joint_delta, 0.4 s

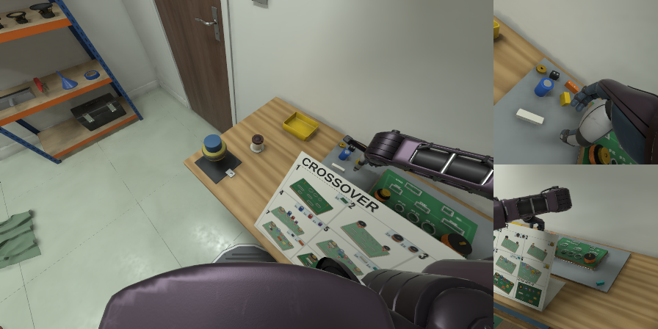R joints 95 79 -117 119 41 -77 106, 425 -390 94, 0 0 -100, 60 -80 0, 39, tips 12 14 104, 20 66 105, 6 65 105, -8 33 55, -18 33 50. Torso joints 663. Base. Camera 122 -1 570, 54 0 -84, 0 -100 0

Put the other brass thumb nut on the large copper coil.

R500505500503498501499499t500501500i500500500m500499500r500500499l500500500 B532525477
